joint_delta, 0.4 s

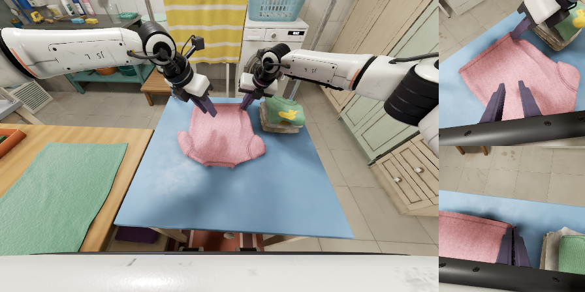R joints 93 20 -103 61 -89 56 44, 690 -110 822, 39 19 -90, 0 -98 -20, 3. L joints 101 29 -100 91 -86 59 26, 567 37 890, 30 -34 -89, -60 -79 10, 31. Torso joints 266. Base. Head 0 52. Camera 145 0 1228, 61 0 -79, 0 -100 0

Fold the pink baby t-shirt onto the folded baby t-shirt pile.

R500500500500500500500497 L489491525538529501427500 B500500500
